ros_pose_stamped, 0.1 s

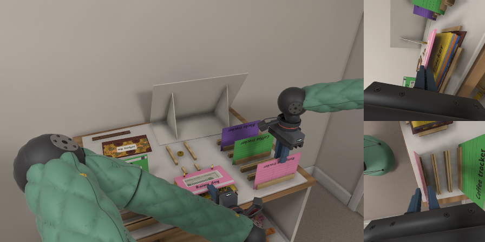R 698 -245 126, 0 0 -100, 100 1 0, 16. L 705 6 63, 99 0 -14, -14 0 -99, 3. Base. Camera 151 321 702, 80 -31 -52, -37 -93 -1
right_pose: {position: {x: 0.6979, y: -0.2451, z: 0.1263}, orientation: {x: -0.705, y: -0.709, z: -0.001, w: 0.001}}
right_gripper: {position: 0.0163}
left_pose: {position: {x: 0.7051, y: 0.0058, z: 0.0626}, orientation: {x: -0.535, y: 0.534, z: -0.463, w: 0.463}}
left_gripper: {position: 0.0028}
base: {forward: 0.0000, left: 0.0000, turn_left: 0.000}

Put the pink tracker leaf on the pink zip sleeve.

right_pose: {position: {x: 0.6978, y: -0.2461, z: 0.1207}, orientation: {x: -0.705, y: -0.709, z: -0.001, w: 0.001}}
left_pose: {position: {x: 0.7056, y: 0.0060, z: 0.0573}, orientation: {x: -0.541, y: 0.540, z: -0.455, w: 0.457}}
left_gripper: {position: 0.0000}
